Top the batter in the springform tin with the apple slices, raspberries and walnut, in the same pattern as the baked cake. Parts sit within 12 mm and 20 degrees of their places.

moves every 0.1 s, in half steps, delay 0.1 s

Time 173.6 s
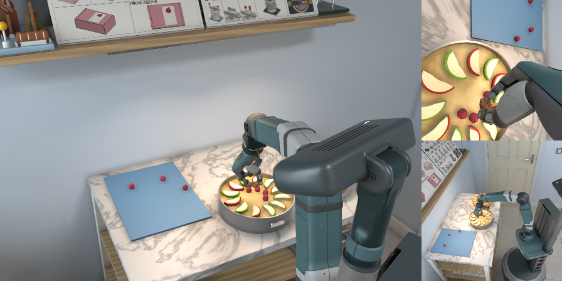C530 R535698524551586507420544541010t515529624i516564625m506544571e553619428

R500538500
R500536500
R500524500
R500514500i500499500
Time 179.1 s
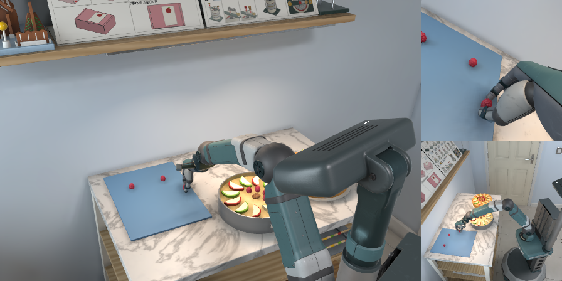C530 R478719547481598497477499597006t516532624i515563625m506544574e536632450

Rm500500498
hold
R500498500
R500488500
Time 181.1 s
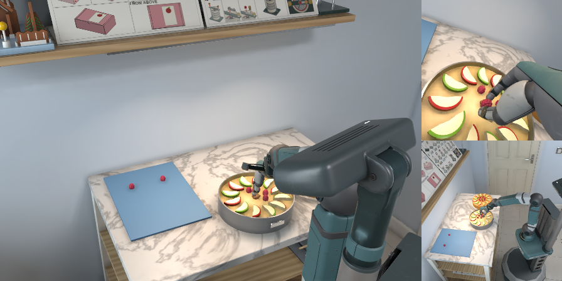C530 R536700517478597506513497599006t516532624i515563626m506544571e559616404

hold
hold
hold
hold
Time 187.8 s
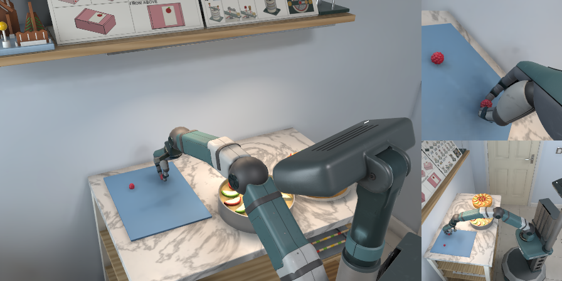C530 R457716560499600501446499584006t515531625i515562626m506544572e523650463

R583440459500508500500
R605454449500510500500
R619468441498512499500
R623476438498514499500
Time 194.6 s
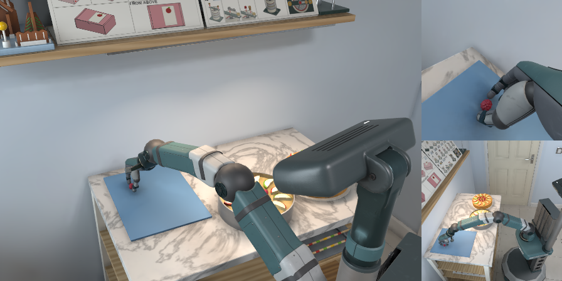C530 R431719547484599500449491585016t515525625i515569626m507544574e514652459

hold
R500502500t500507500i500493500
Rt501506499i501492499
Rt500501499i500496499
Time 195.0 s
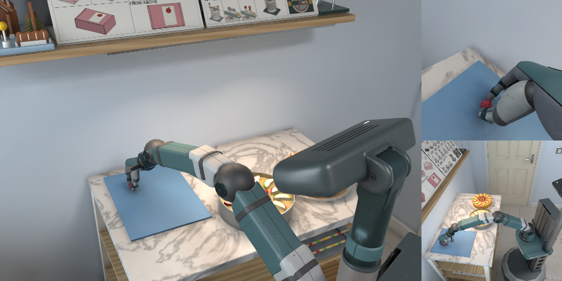C530 R431719548484599500449491585007t515531625i515562626m507544574e514652459

Rt500502499m500500499
R500500500
Rm500500498
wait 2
R502486501
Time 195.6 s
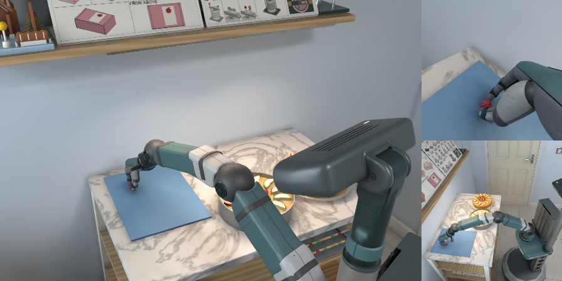C530 R431719547484599500449491585006t515531624i515561626m507544572e514652459

R507470500
R530452492500504500500
R557444483499506502500
R589448472499510502500
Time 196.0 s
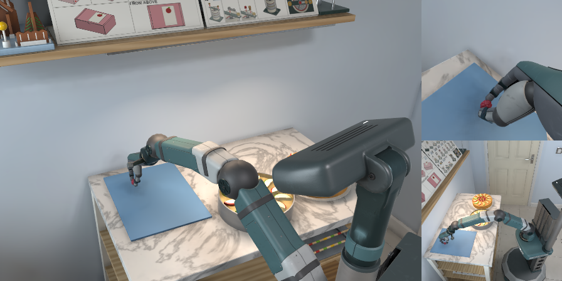C530 R435712547483599500450491586006t515531624i515560626m507544572e516649457

R613460467499514502500
R624470464499516502500
R626478464497516501500
R627484462497518501500
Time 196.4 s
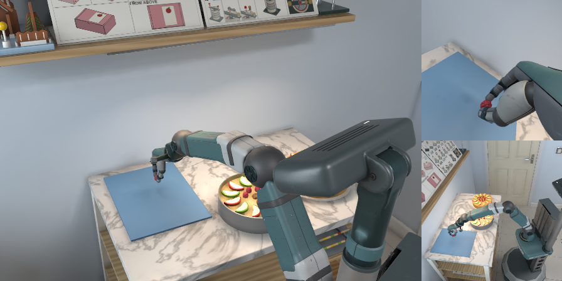C530 R458704539481598502459490591006t515531624i515560626m507544572e530632446

R629486463497518501500
R631488464499520502500
R631490464499520502500
R631492464497522501500
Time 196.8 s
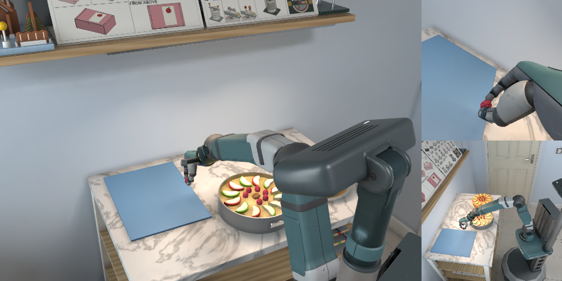C530 R484701531479598504472490596006t515531624i515560626m507544572e544622432

R631492464497524501500
R631494464499524502500
R633496465499526502500
R624498467497526501500
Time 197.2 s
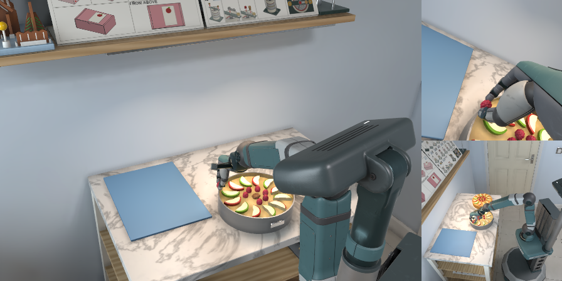C530 R510699523478597508489490599006t515531624i515560626m507544572e555617417

R611500471497524501500
R585504479500518500500
R557504487500512500500
R530504497498506499500
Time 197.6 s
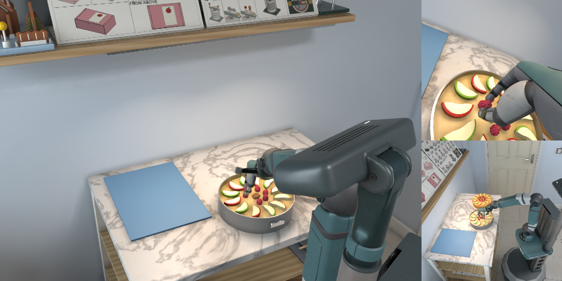C530 R530699517479597511505490599006t515531624i515560626m507544572e559616405

hold
hold
hold
hold
hold
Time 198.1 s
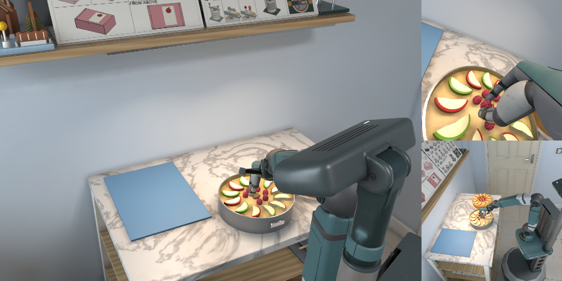C530 R532700517479597510507491599006t515531624i515560626m507544572e559616403

R502516501503502502500
R502532501506506506500
R502538501
R500534500503502502500
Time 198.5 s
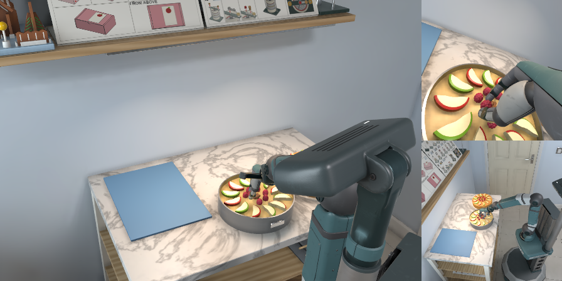C530 R532704518477596513509489599006t515531624i515560626m507544572e559616405

R500526500
R500516500
Rt500501500i500499500
Rt500499500i500501500
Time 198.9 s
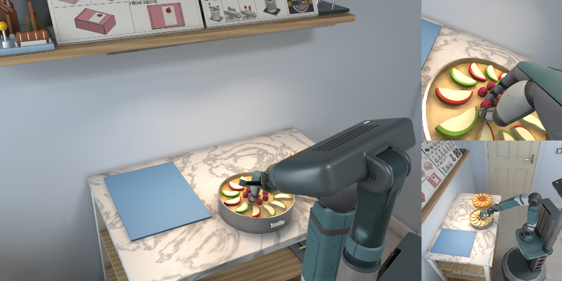C530 R532709518477596514509488599006t515531624i515560626m507544572e559616407

Rt500497500i500503500
R500500500t500496500i500504500
hold
Rt501500500i499503500m500500501
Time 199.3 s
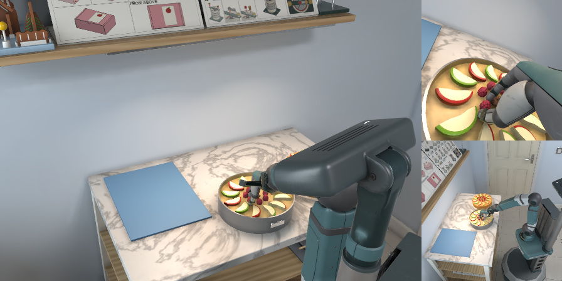C530 R532709518477596514509487599011t515528625i515564626m507544572e559616407

Rm500500502
Rt500501500
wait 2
R500488500i500499500
R502472501498500499500t500495500i500505500
R503444507494496494500t500483500i500517500
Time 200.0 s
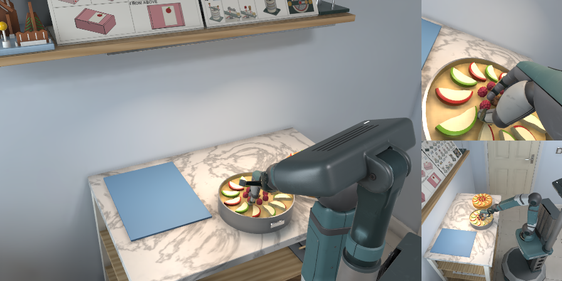C530 R532708518477596514509487599012t515528625i515566626m507544574e559616407

R506422513489490487500t500475500i500525500
R509404520483484481500
R512392523479480476500
R512394526478476475500
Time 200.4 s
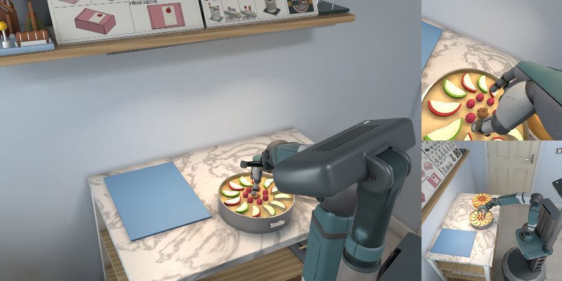C530 R534693520484599506502494600045t515506625i515589626m507544574e559616405

R512408523478478478500
R509434517483482485500
R507458509489488491500
R504480505
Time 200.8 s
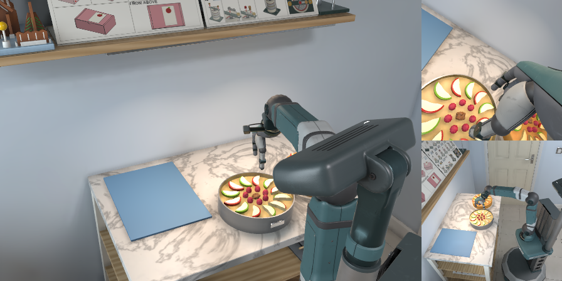C530 R536674524500600490487509599051t515502625i515591626m507544574e558617413

R502494501498498499500
hold
R500500500
hold
hold
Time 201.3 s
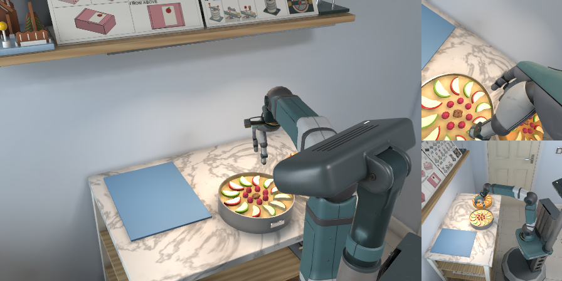C530 R537671524502599488485512598051t515502625i515591626m507544574e558617415

hold
hold
hold
hold
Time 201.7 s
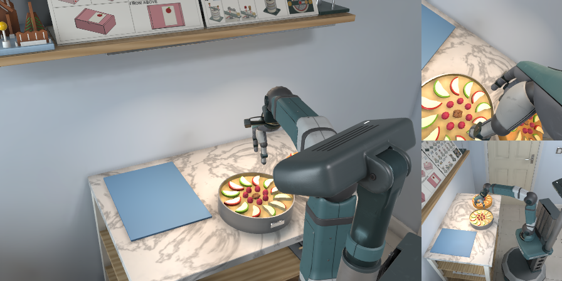C530 R537671524502599488485512598051t515502625i515591626m507544574e558617415

hold
hold
hold
hold
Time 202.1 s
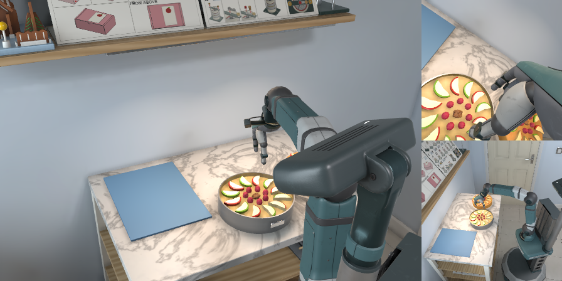C530 R537671524502599488485512598051t515502625i515591626m507544574e558617415

done
